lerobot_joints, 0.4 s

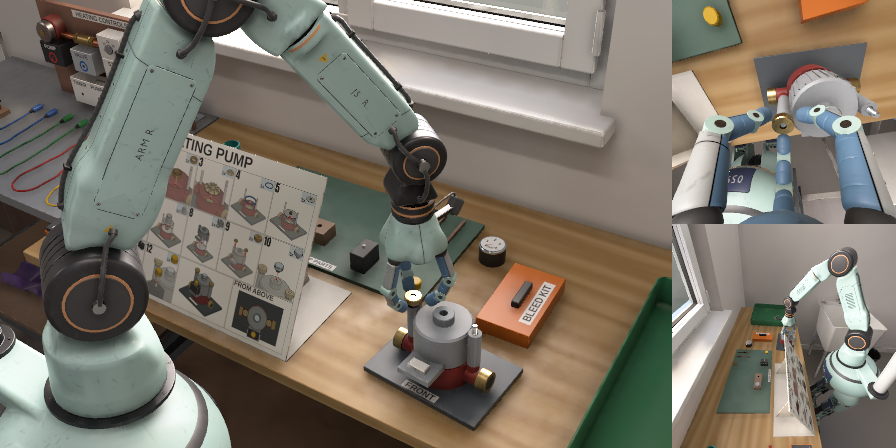R joints 34 19 120 8 35 91, 329 -235 135, 0 0 -100, -66 -75 0, 33, tips 0 -24 147, 21 12 147, -22 12 147. Torso joints 280. Base. Camera -443 -704 936, 63 50 -59, 57 -82 -7
{"j1.pos": 34.4, "j2.pos": 19.2, "j3.pos": 119.5, "j4.pos": 7.6, "j5.pos": 35.3, "j6.pos": 91.1, "grip.pos": 23, "thumb_x.pos": 0.0, "thumb_y.pos": -24.3, "thumb_z.pos": 146.8, "index_x.pos": 21.4, "index_y.pos": 12.3, "index_z.pos": 146.6, "middle_x.pos": -21.8, "middle_y.pos": 12.0, "middle_z.pos": 147.1, "t1.pos": 280.0, "forward.pos": 0.0, "left.pos": 0.0, "turn_left.pos": 0.0}

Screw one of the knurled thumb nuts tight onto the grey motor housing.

{"j1.pos": 34.4, "j2.pos": 19.2, "j3.pos": 119.5, "j4.pos": 7.4, "j5.pos": 35.3, "j6.pos": 41.9, "grip.pos": 24, "thumb_x.pos": 0.0, "thumb_y.pos": -24.2, "thumb_z.pos": 146.9, "index_x.pos": 21.6, "index_y.pos": 12.1, "index_z.pos": 146.7, "middle_x.pos": -21.5, "middle_y.pos": 11.9, "middle_z.pos": 147.0, "t1.pos": 280.0, "forward.pos": 0.1, "left.pos": 0.0, "turn_left.pos": 0.0}
